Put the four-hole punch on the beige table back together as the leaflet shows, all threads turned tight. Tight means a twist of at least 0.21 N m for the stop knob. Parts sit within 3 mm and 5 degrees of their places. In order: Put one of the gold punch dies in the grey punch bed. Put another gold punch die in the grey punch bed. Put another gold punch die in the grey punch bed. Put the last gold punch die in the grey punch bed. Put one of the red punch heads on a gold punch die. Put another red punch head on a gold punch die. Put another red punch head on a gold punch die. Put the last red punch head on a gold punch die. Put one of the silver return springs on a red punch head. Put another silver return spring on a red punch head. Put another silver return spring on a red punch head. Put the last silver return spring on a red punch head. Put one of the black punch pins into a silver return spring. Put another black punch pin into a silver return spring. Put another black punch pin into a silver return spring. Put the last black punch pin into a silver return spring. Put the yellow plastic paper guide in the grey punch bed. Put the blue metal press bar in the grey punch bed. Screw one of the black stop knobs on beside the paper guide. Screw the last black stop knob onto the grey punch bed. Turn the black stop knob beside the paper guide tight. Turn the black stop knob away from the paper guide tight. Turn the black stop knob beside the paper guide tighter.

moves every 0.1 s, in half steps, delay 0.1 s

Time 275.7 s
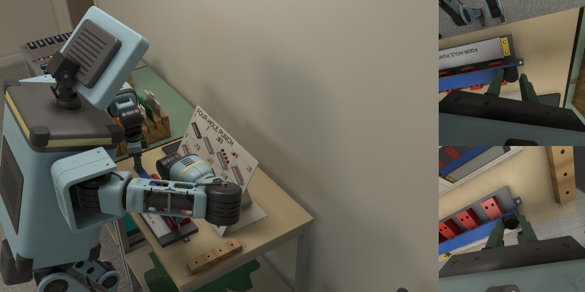C536 R455794549500600499544499410034e496720487 L413794620500600502479498598034e373722683

R500500500500388500500e502476508 L500500500500390500500
R499500502499388502500 L500502500500388500500
R502500501499390502500 L502500501500388500500e493516500
R500500500499390502500 L500500500500390500500
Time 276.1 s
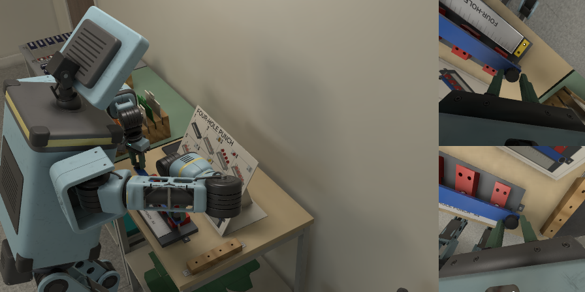C536 R455794549500600499596499471034e496715489 L413794620500600501414499551034e371726683

R500498500500396500500 L500500500500398500500
R500500500502434501500 L500500500500436500500
R500500500502476501466 L500500500500476500466
R500500500500498500500 L500500500
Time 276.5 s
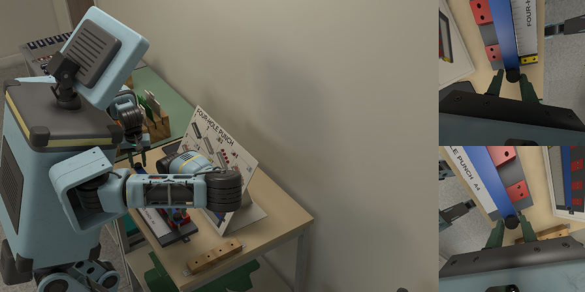C536 R455794549500600499592500539034e496712490 L413794620499600501401500485034e370730683

Re501492506
hold
L504500500501500498500
hold
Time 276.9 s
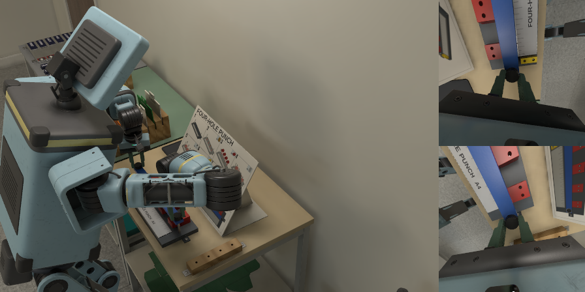C536 R455794549500600499592500540027e496711491 L413794620499600501401499483026e370730683

hold
R500500500500546500500 L504500500501530498500e504488500
R500500500500592500500 L504500500501560498500
R500500500500610500500 L504500500501572498500
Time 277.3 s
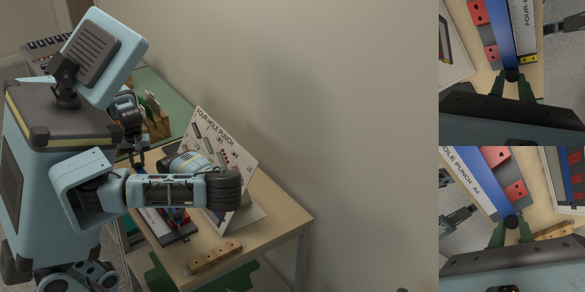C536 R455794549500600499598500518027e496712491 L413794620499600501400499497026e370729683

R502500501500612500500 L503500499500574500500
R502500501501612498500 L503500499498574499500e506484501
R503500499499612497500 L502500501498574499500
R503500499498612499500e499516494 L502500501498572499500
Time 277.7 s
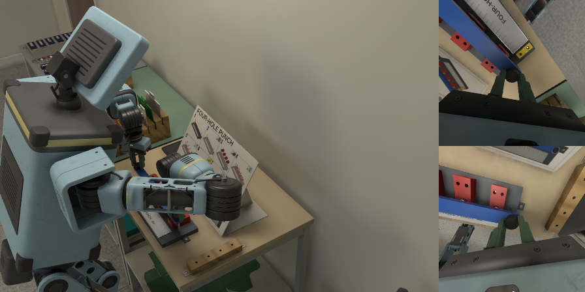C536 R455794549500600499580500440027e496717488 L413794620499600502413498549026e372727683

R503500499498614499500 L500500500498572499500
R503500499499612497500 L500500500500570500500
R503500499499614497500 L500500500500572500500e504484500
R503500499499612497500 L499500502498572499500
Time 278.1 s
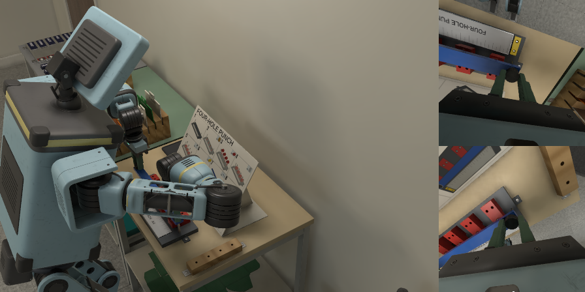C536 R455794549500600499508499400027e496721487 L413794620499600502450498586026e373724683

R503500499498612499500e498514496 L499500502500572500500
R503500499498612499500 L499500502500572500500
R503500499498614499500 L499500502500570500500e504484500
R501500498498614499500 L498500503500570500500
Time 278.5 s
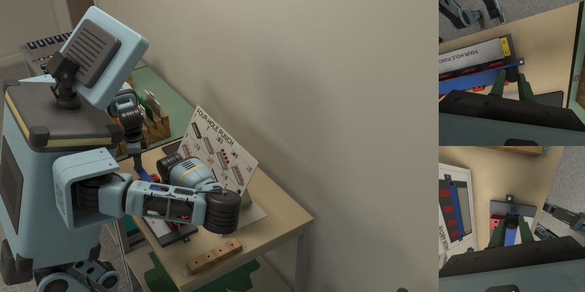C536 R455795550500600499440499420027e495725485 L414794619500600502494498600026e374722683

R501500498498612499500 L498500503499572502500
R501500498499612497500e497516493 L500500504499572502500
R501500498499612497500 L500500504500572500500
R501500498498612499500 L500500504500572500500e504482500
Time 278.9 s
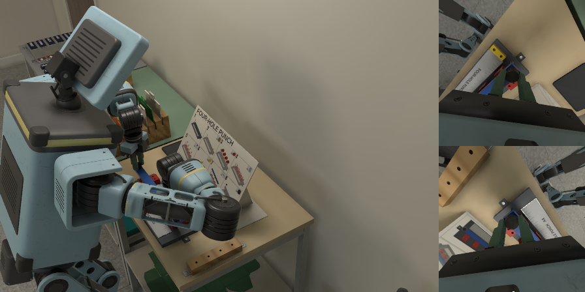C536 R455795550500600499400500502027e494730484 L413795619500600501551499586026e375719683

R501500498498604499500 L499500506502566501500
R501498498498566499500 L500500507502542501500
R501498498498524499500
hold
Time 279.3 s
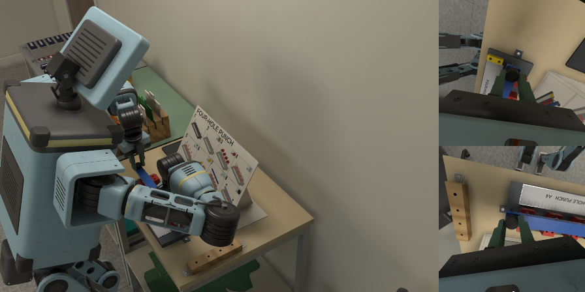C536 R455795550500600499419500558027e493734483 L413795619500600501580499560026e376716682

hold
R501498498498500499500 L500500507502498501510
L500500507502498501508
hold
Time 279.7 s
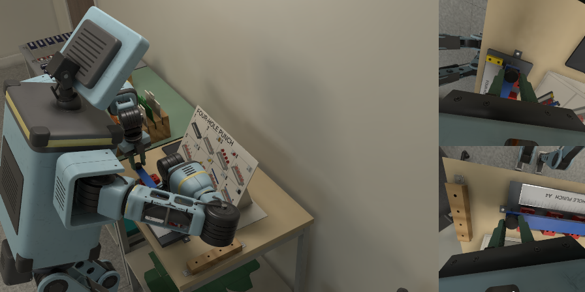C536 R455795550499600499419500559027e493734483 L413795620500600501580499560036e376716682

hold
L501494498500500500500
L500482500
L507472493498494503500
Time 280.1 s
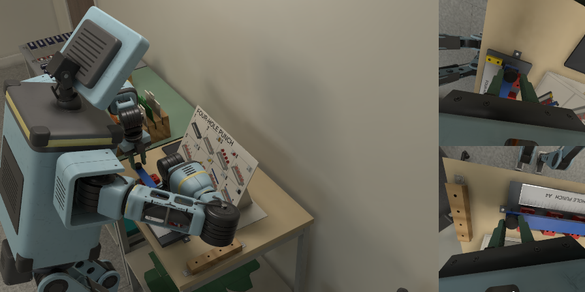C536 R455795550499600499419500559027e493734483 L413794620500600502580499560034e376716682

L521464482493482507500
L542468467487466513500
L563478452479448518500
L573490440473440521500e554516475
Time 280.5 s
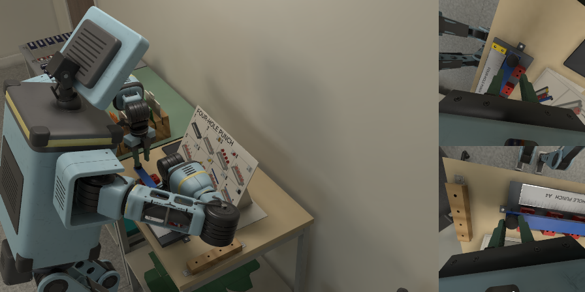C536 R455795550499600499419500559027e493734483 L420787615493600494567509574034e380713681

L569500435471440517500e543524477
L564508432468440513466e531534481
L560514427466436509500
L562520423466436505500
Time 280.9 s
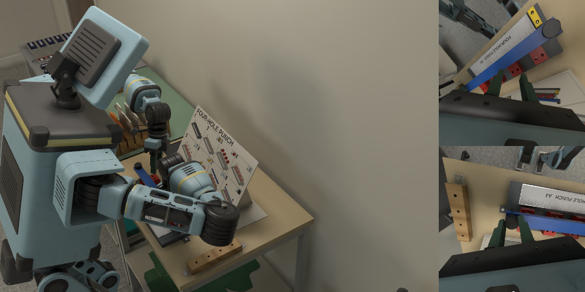C536 R455795550499600499419500559027e493734483 L433787602489595472532530590034e389718676

L566522421465436499500
L566522421464436497500
L567522424465434492500e508552484
Re503494502 L566524428470440488500e511554479
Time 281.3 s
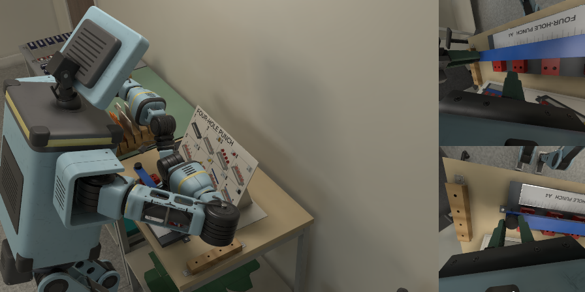C536 R455795550499600499419500559027e493734483 L448792583511583445483556581000e393730672

L560526434472448487500
L549530441480464490500
L534538450492482495500
L524538465
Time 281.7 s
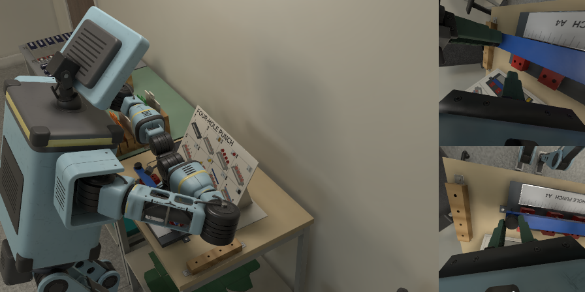C536 R455795550499600499419500559027e493733483 L460798569535571439464570561000e395743665

L514534481e512518477
L504530493e505512489
L499526497e499510494
L498522499
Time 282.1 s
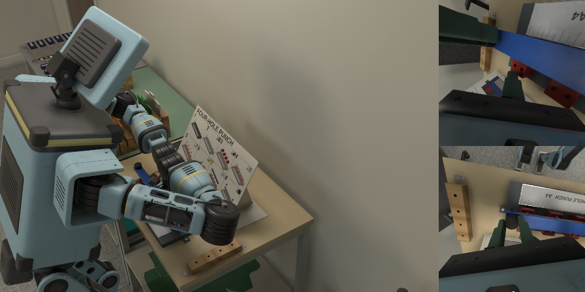C536 R455795550499600499419500558027e493733483 L463804565536571439464571561000e398749660

hold
hold
R501498498499538497500 L497524498
R501498498499578497500 L497526498
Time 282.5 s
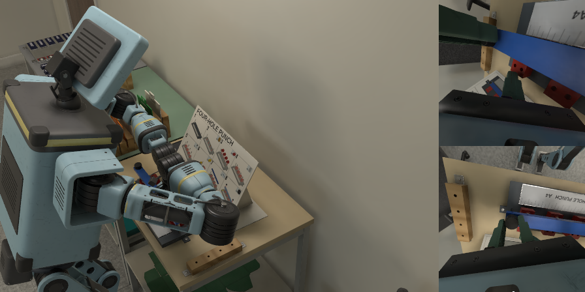C536 R455795550500600499421500561027e493733483 L463804565537569438465572560000e398749660

R501500498500594500500
R503500499500588500500e498512496 L497526498
R503500499500556500500
R503500499500524500500
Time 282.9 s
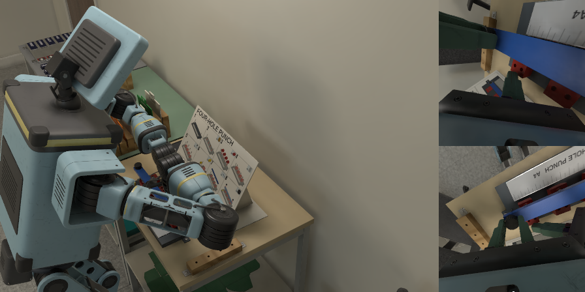C536 R455794549500600499471501596027e492736482 L463804565537569438465572559000e397749660

hold
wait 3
L497516498
L496502500
L488478511
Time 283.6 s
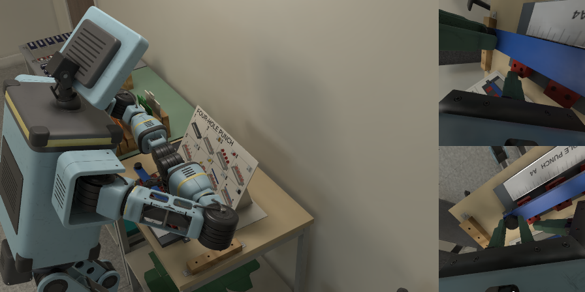C536 R455794550500600499475501597026e492737482 L463804565537569438465572560000e398749660

R503500499501500498510 L477452526503502502500
R503500499501500498508 L463444548511508505500e483438542
R501498498500500500500 L449456562521516511500e484420544
R501488498 L439466575533524516500e490412539
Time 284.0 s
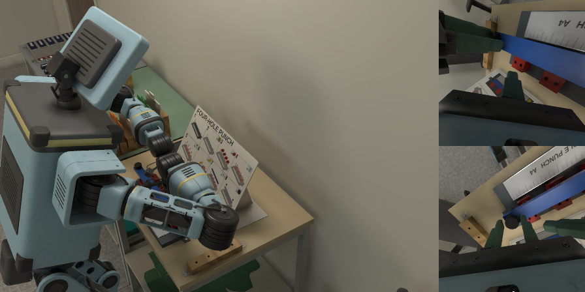C536 R455794549500600499476501597036e492737482 L458797571534573441464569563000e395742666

R500478504 L430474579539528520538e494414529
R496468528508496503500 L427476582544532520500e494416520
R491464556518492504500 L428476585548532518500
R487474584526490507500 L426480584550532515500
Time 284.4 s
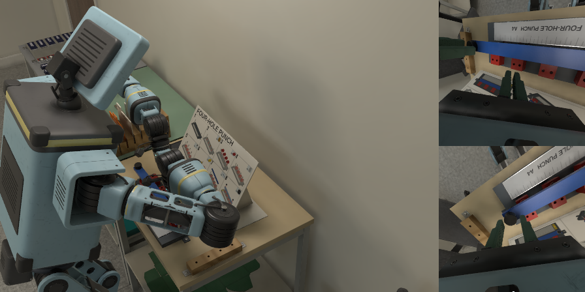C536 R455790552499600501475499597035e493735484 L444790588515590459471544585013e393724673

R480488603531488510500 L424486584548530514500
R469502610536484513500 L421492580537524509500e469452519
R461512608540482516466e491538532 L420498575525518506500
R451520604542484517500e485544531 L423502567520512503500
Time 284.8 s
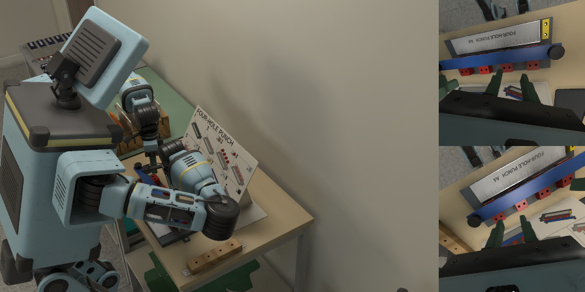C536 R451787572491597523467475591035e493738492 L429786606502599488488512599038e389712676

R448522602539484517500 L430508560518510502500
R448526597536484518500 L448524541512508503500
R448526597536486518500 L472536522508504503500
R449528596534486517500e470554540 L489536510
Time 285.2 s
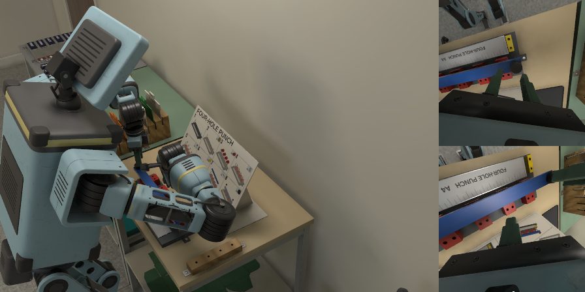C536 R440791594475585547462447576000e489748500 L415788619500600500496500600038e377710682

R451530590532488517500e468548544 L496530502
R459538573519492512500 L500516500
R468544551 L500506500
R479540529
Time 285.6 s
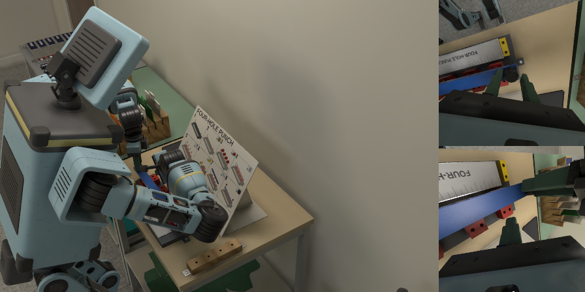C536 R430798613462571560463429560000e483758510 L413794620500600502496498600038e377714682

R490534515
R498528503
R500524500 L500500500500500500462
R499522497 L500500500
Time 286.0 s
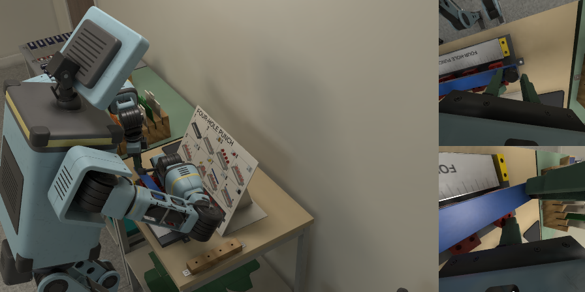C536 R428804618462570561463428559000e479762513 L413794620500600502496498600038e377714682

hold
hold
hold
hold
R498524499 L501500503500540500500
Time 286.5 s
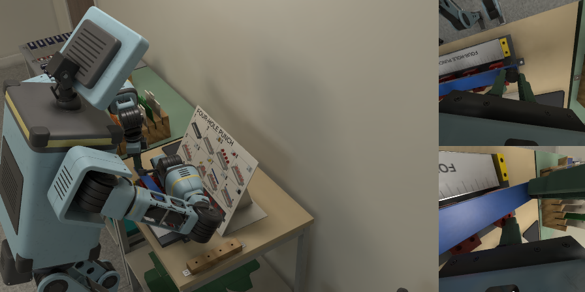C536 R428804618461569562463427558000e479763513 L413794620500600501496498600026e377714682

R498526499 L501500503500578500500e507482497
R498528499 L501500503500594500500
L501500503500588500500
L501500503500554500500
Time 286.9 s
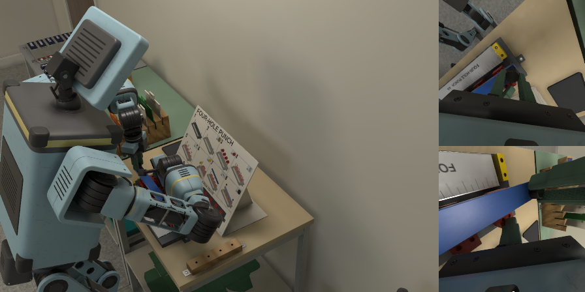C536 R428804618461568562463427558000e479763513 L413794619500600502541499591026e378711682

L502500504500520500500
hold
hold
L502500504500540500500e503488499
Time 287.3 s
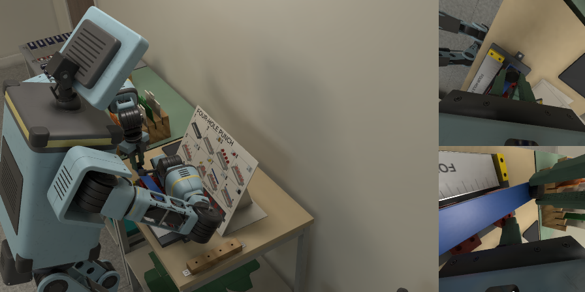C536 R428804618461568562463427558000e479763513 L413794619500600502561499579026e378710681

L502500504500578500500
L502500504500594500500e507480497
L502500504499590502500
L502500504500558500500
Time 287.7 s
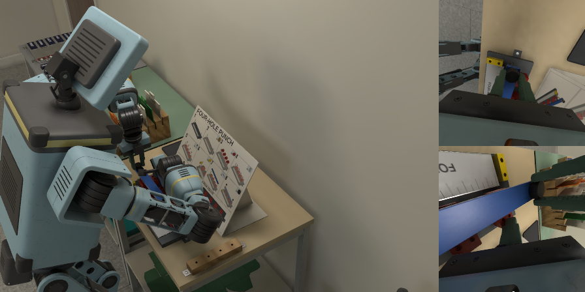C536 R428804618461568562463427558000e479763513 L413794619500600502589499545026e379708681

hold
hold
L504500505500502500500
hold
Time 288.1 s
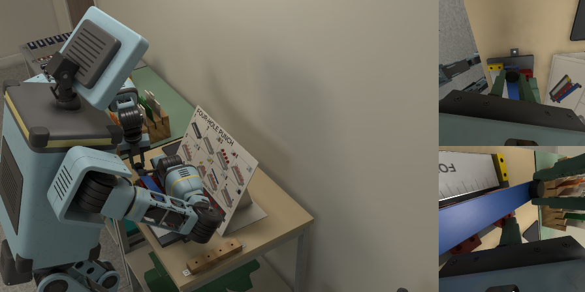C536 R428804618461568562463427558000e479763513 L413795619500600502598500521026e380707680

hold
L504500505500500500511
hold
hold
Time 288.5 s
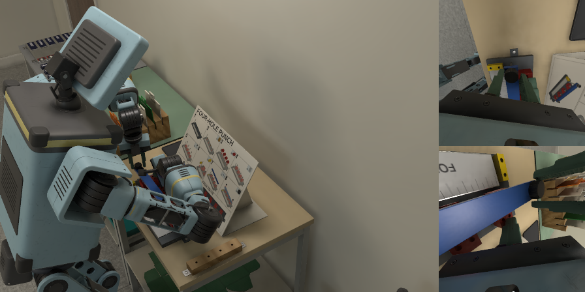C536 R428804618461568562463427558000e479763513 L413794620500600502598500521037e380707680

hold
R498526499 L500498500
R498516499 L499490502
R500502496 L500476504e493478500
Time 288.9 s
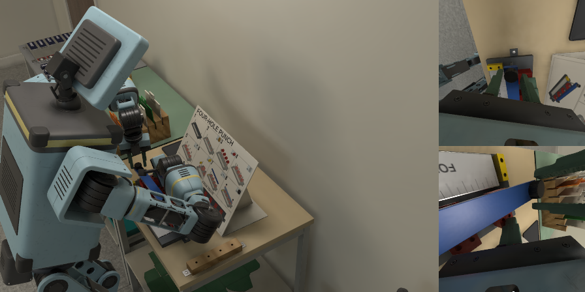C536 R428804618461568562463427558000e479763513 L413794620500600502598500521037e380706680

R508478484 L493454515e472462506
R518452467497500498500 L484440525
R532446442488500493500e537452467 L475448543
R540456421476500485538e541438464 L469462556
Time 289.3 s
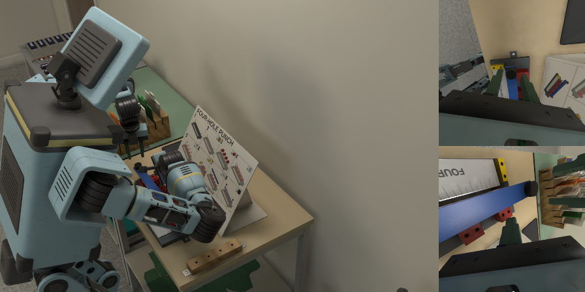C536 R430797613462571559462430560000e482760510 L411784624500600502598500521037e374700682

R545468410466500479500e539434472 L474480550
R549474403459500475500e534432479 L483492532500502500500
R549476399458500473500e530432486 L493500515
R549476399458500473500e526434488 L500500504
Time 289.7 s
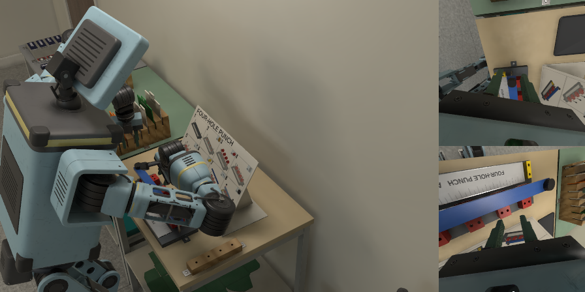C536 R440790593476589540453454575038e490746504 L406780633500600501598500520037e358698685

R549476399458500476500e520440484
R549476399462500478500e514446474
R545480398473500483500e510456450
R544482400481500488500
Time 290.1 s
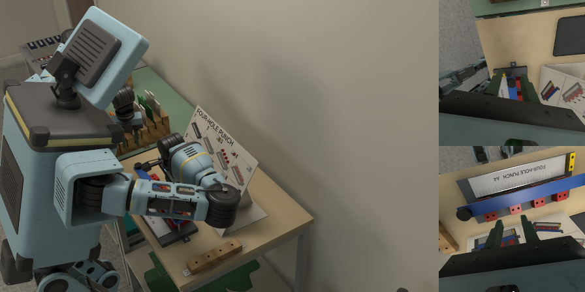C536 R450785572492599514448484584038e494733499 L406780633500600501598500520037e357698686

R544482400485500493500
R543482402487500494500
R539486411490500494500
R534488422490498494500
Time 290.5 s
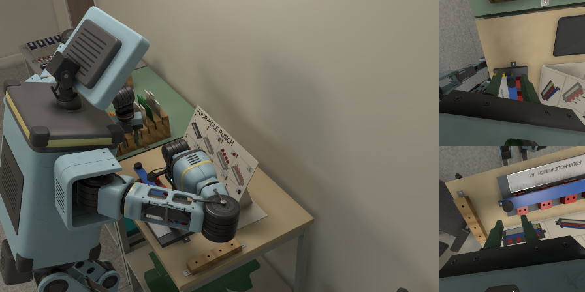C536 R459781550497600504447495585038e494727481 L407780633500600501598500520037e357698686

R523492444
R514494466495500497500
R507498485
hold
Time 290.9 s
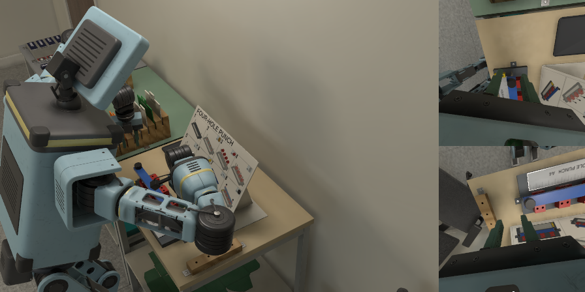C536 R464779540500600500447500585038e491724468 L406780633500600501598500520037e357698686

hold
hold
hold
hold
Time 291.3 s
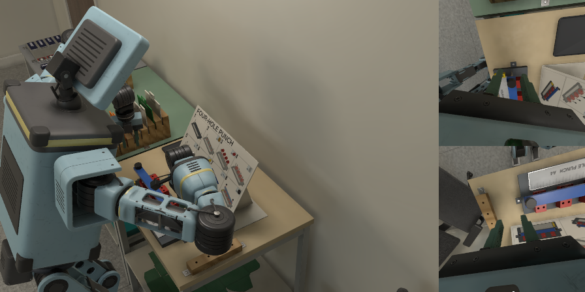C536 R464779540501600499447501585038e491724467 L407780633500600501598500520037e357698686

R500500500
hold
hold
hold
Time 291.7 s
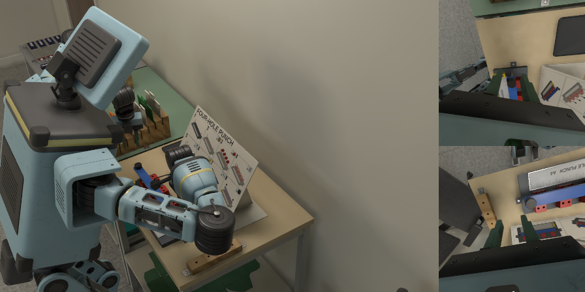C536 R464779540501600499447501585038e491724467 L407780633500600501598500520037e357698686

done
